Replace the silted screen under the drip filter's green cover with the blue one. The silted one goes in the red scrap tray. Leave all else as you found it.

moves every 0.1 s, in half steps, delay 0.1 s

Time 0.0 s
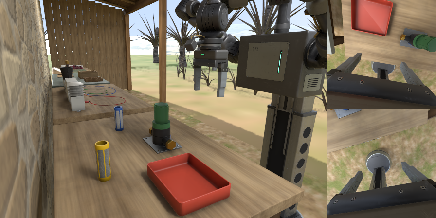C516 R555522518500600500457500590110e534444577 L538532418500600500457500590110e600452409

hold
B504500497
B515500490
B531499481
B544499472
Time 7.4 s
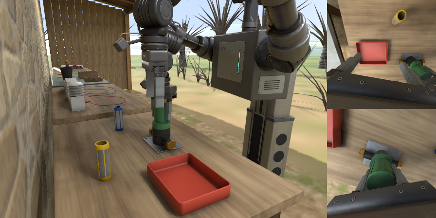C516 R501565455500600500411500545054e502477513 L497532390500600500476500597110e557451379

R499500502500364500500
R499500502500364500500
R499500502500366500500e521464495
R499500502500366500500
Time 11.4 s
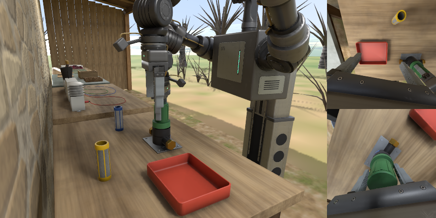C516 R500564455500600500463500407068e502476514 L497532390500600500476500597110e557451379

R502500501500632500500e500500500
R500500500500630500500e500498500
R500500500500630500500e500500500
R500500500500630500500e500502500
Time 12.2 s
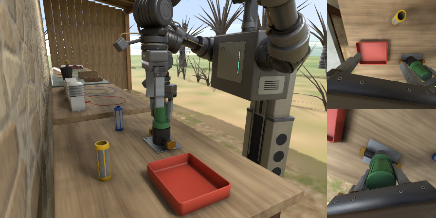C516 R500564455500600500411500545055e502478514 L497532390500600500476500597110e557451379

R499500502500500500490
R499500502500498500490
R499500502500500500490
hold
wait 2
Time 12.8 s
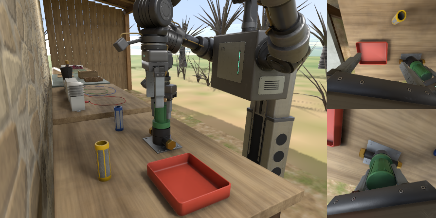C516 R500564455500600500413500549054e502478514 L497532390500600500476500597110e557451379

hold
R499500502500450500500e506482501
R499500502500400500500
R501500503500370500500
R501500503500368500500e517462497
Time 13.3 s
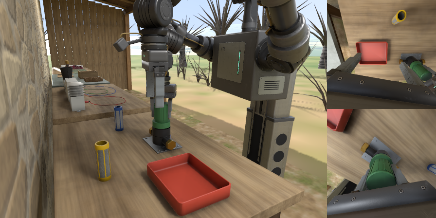C516 R500564455500600500400500510054e503476513 L497532390500600500476500597110e557452379

R502500501500368500500
R502500501500366500500
R502500501500368500500
R503500504500368500500
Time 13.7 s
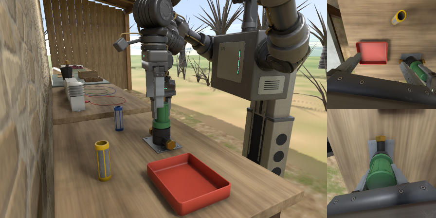C516 R500564454500600500430500429054e506469512 L497532390500600500476500597110e557451379

R503500504500366500500e511484496
R503500504500366500500e503496499
R503500504500366500500e498502499
R503500504500368500500e498502499
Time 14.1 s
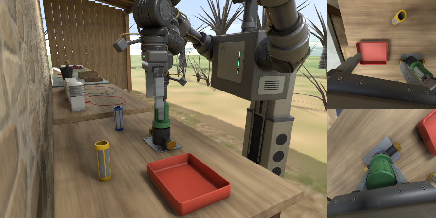C516 R500564454500600500511500401054e508466512 L497533390500600500476500597110e557451379

R503500504502368501500e500500500
R502500505500370500500e500500500
R502500505500368500500e502498501
R502500505500366500500e499500502
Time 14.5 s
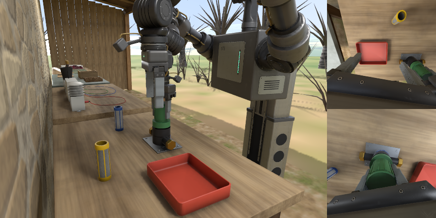C516 R500564454500600500584500446054e508466512 L497533390500600500476500597110e557451379

R502500505500368500500e499498502
R502500505499368502500e499498502
R502500505499368502500e499498502
R499500506499368502500e496502504
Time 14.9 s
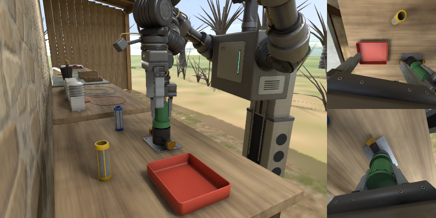C516 R500563454500600500595500531054e509466511 L497533390500600500476500597110e557451379

R499500506500368500500e496502504
R499500506500376500514
R500500504500416500500e502496501
hold
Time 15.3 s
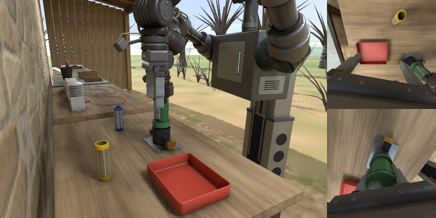C516 R501563454500600500540500592054e509465511 L497532390500600500476500597110e557451379

R498500504
R499500502499508502500
R500500500500548500500
R503500499500594500500
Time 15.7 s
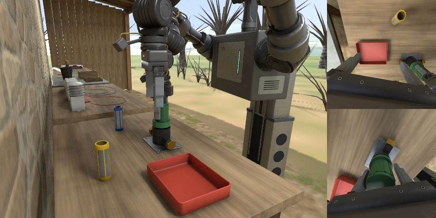C516 R500563455500600500537500593068e509465512 L497532390500600500476500597110e557451379

R500500500500624500500
R500500500500630500500
R500500500500632500500
R500500500500632500500
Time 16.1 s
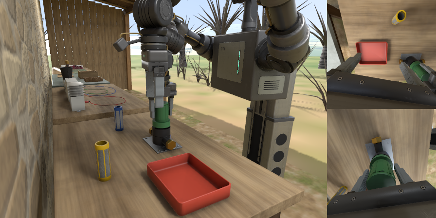C516 R500563455500600500593500538068e505471513 L497532390500600500476500597110e557451379

R500500500499632502500
R502500501500632500500e495512502
R502500501500630500500e503496499
R500498500500628500500e501498498
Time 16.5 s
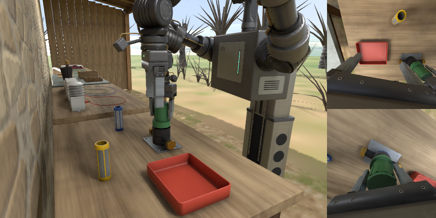C516 R500564455500600500587500451068e502476514 L497533390500600500476500597110e557451379

R502498501500630500500e500498500
R500500500500630500500e500500500
R499500502500630500500e500500500
R500500500500630500500e500500500
